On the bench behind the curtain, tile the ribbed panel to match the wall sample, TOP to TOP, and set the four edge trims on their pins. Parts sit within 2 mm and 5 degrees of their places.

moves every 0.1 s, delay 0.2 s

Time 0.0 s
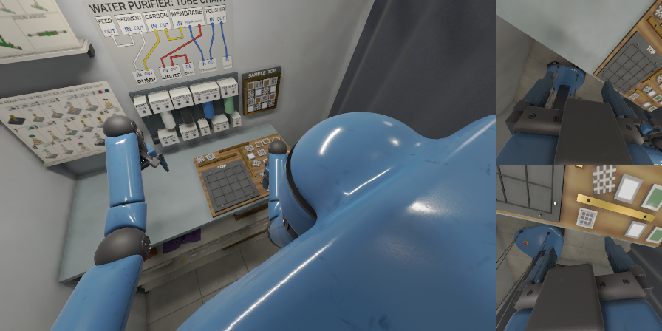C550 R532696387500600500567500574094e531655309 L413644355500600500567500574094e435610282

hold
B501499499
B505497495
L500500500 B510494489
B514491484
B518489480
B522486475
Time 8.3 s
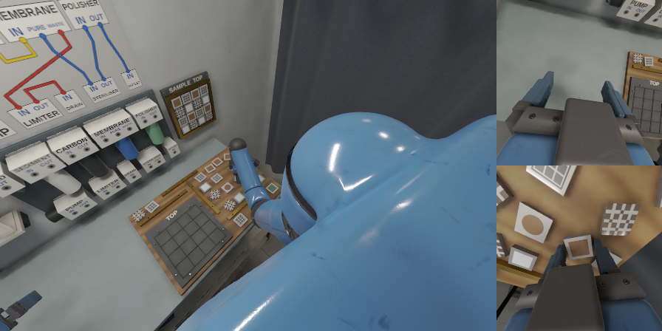C550 R490702396500600500501500600056e517649321 L361644254455580541567500574094e438656212

R500499500500500500460
R500500500500500500460
R500500500500500500460
hold
R500499500500500500490
R500499500500500500490
R500498500500500500490
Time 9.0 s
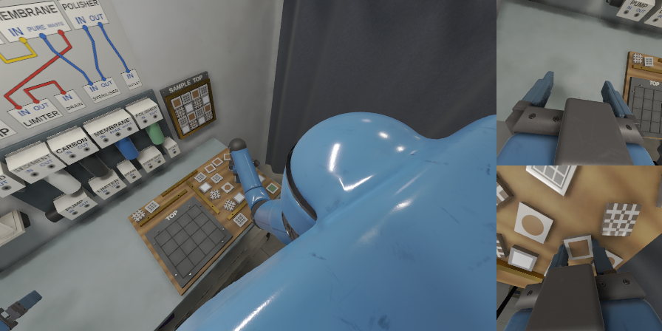C550 R490702396500600500501500600047e517649321 L361644254455580541567500574094e438656212

R500490500
R500482499
R496481495500502500500
R490485489500504500500
R482492482500506500500
R475497475500509500500
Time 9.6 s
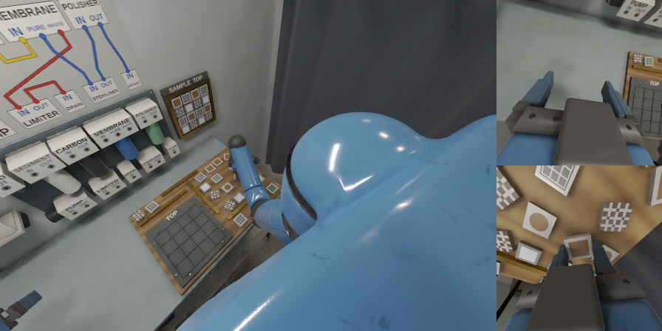C550 R489695395500600501504499600047e516650320 L361643254455580541567500574094e438656212

R468499468499510500500
R464500464499509500500
R462500462500509500500
R462500461500510500500
R463500462499510500500
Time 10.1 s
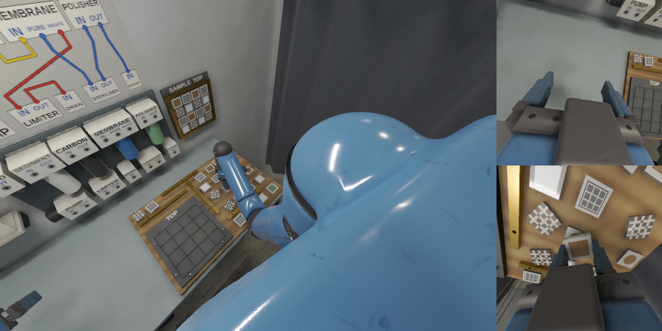C550 R470694376501600501522499598047e513653311 L361644254455580541567500574094e438656212

R462499462499509501500
R462499462500509501500
R462500462500510500500
R462500462500510500500
R462500462499509501500
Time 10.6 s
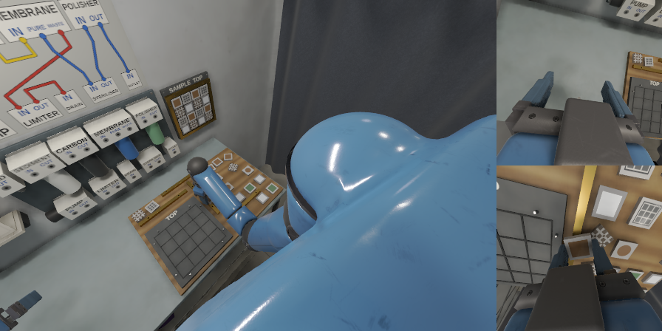C550 R452694357501600501538499593047e508653304 L361644254455580541567500574094e438656212

R462500462499509501500
R462499462500510501500
R462499462500510500500
R463499463499509500500
R466500466499509501500
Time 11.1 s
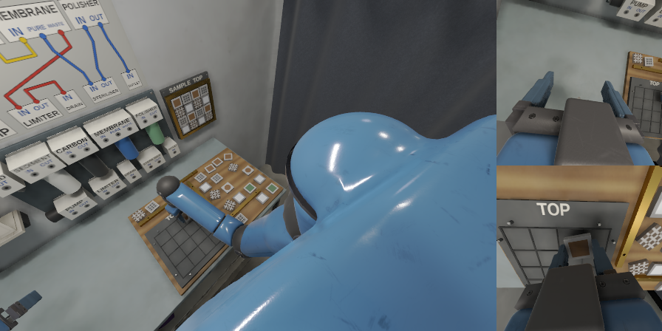C550 R431694335501600501555499584047e499651299 L361644254455580541567500574094e438656212

R470501471500509501500
R478503478500507501500
R486504485500504501500
R492505491500502500500
R496505496
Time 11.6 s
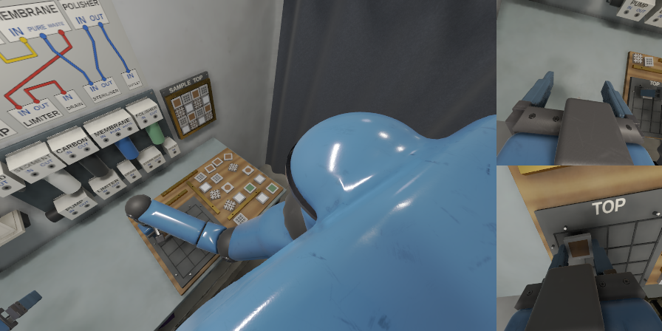C550 R414695319500600500567500574047e490648296 L361644254455580541567500574094e438656212

R498503498
hold
hold
hold
hold
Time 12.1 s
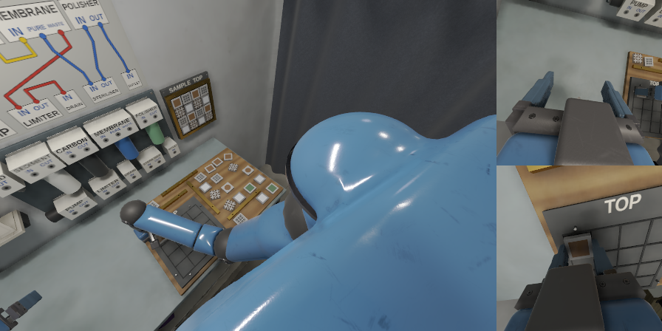C550 R413697317501600500568499574047e489648296 L361644254455580541567500574094e438656212

R501501500
R501502499500500500510
R500501499500500500509
R500500500
hold
R498499498
R498495498
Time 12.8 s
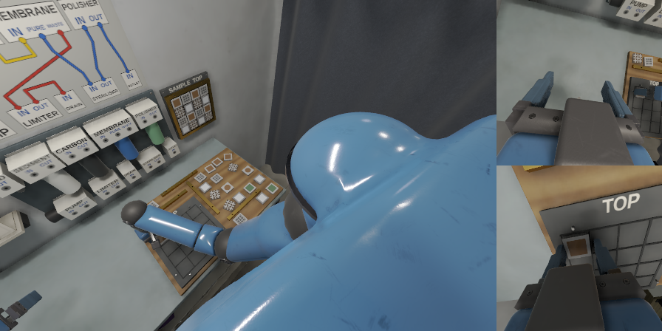C550 R413697318501600500568499574055e489648296 L361643254455580541567500574094e438656212

R499490499
R502492505500497500500
R505495512500493500500
R508497520500488500500
R511499527500484500500
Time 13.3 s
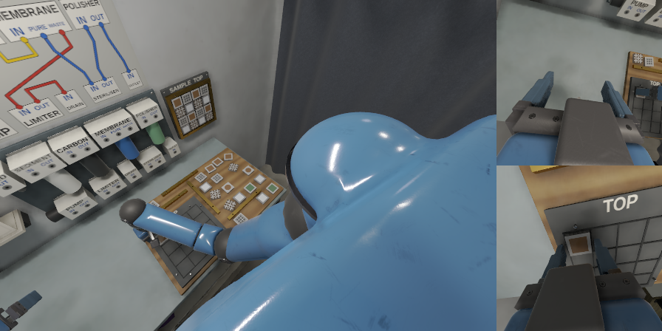C550 R414694319501600500565499576056e490648297 L361644254455580541567500574094e438656212

R514500534500483500500
R516500539500483500500
R516500541500483500500
R516500541500483500500
R517500541500483500500
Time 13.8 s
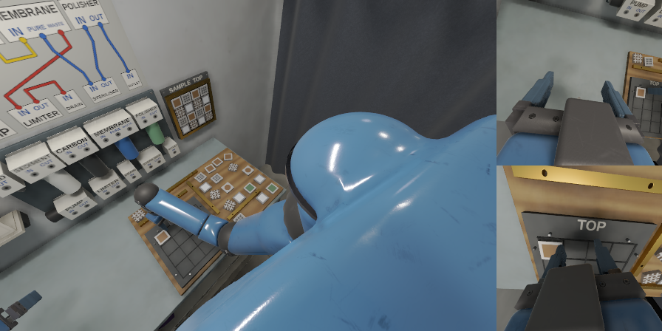C550 R422694339500600500536500593056e492648304 L361644254455580541567500574094e438656212

R516499541500483500500
R516499541501483500500
R516500541501483500500
R516500541500483500500
R517499541500483500500
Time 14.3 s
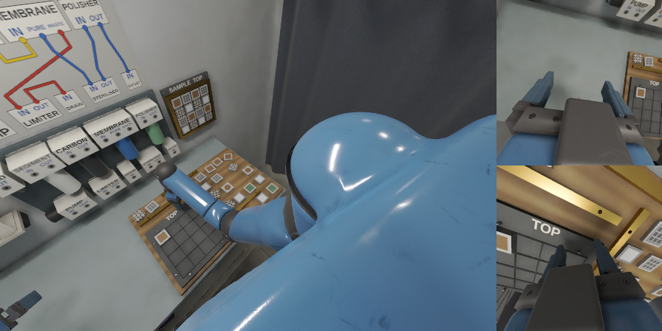C550 R430694360500600500507500600056e493645313 L361644254455580541567500574094e438656212

R517499541501483500500
R516500541501483500500
R516500541500483500500
R516499541500483500500
R516499541501484500500
